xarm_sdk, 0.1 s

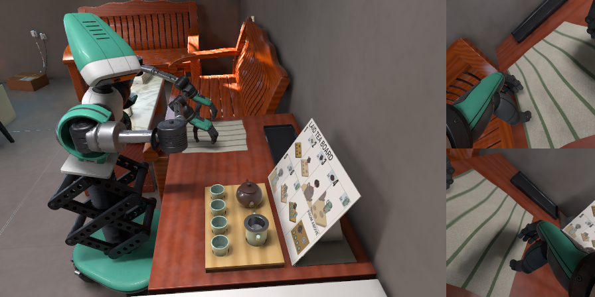R 462 88 47, -1 1 -100, 100 -2 -1, 55, tips 15 12 125, 21 82 125, 4 82 125, -12 83 121, -28 84 109. L 465 305 46, 1 0 -100, -100 2 -1, 55, tips 15 -12 124, 21 -82 125, 4 -82 125, -12 -82 122, -28 -85 110. Base. Camera 520 -1151 803, 2 84 -55, 100 -5 -4
right.set_servo_cartesian([461.8, 88.2, 47.4, -179.4, -0.6, 88.9])
right.set_gripper_position(488)
right.move_thumb(15.0, 11.7, 124.6)
right.move_index(21.1, 81.8, 125.4)
right.move_middle(3.7, 81.7, 125.3)
right.move_ring(-12.1, 82.8, 121.4)
right.move_little(-27.8, 84.3, 108.9)
left.set_servo_cartesian([465.4, 305.4, 45.9, -179.7, 0.0, -91.4])
left.set_gripper_position(486)
left.move_thumb(15.1, -12.1, 124.3)
left.move_index(21.1, -81.9, 125.5)
left.move_middle(3.9, -82.2, 125.3)
left.move_ring(-12.2, -82.3, 122.1)
left.move_little(-27.7, -84.9, 109.6)
base.move(0.0, 0.0, 0.0)

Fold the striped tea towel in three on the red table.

right.set_servo_cartesian([461.4, 87.2, 19.6, -179.4, -0.6, 88.9])
right.move_thumb(15.1, 11.5, 124.6)
right.move_index(21.1, 82.2, 125.4)
right.move_middle(3.7, 81.4, 125.2)
right.move_ring(-12.1, 82.6, 121.4)
right.move_little(-27.3, 84.6, 108.6)
left.set_servo_cartesian([465.2, 304.4, 18.7, -179.5, 0.1, -90.9])
left.set_gripper_position(484)
left.move_thumb(15.2, -11.8, 125.0)
left.move_index(21.0, -82.2, 125.5)
left.move_ring(-12.3, -82.2, 122.0)
left.move_little(-27.7, -84.6, 109.3)
base.move(0.1, 0.0, 0.0)
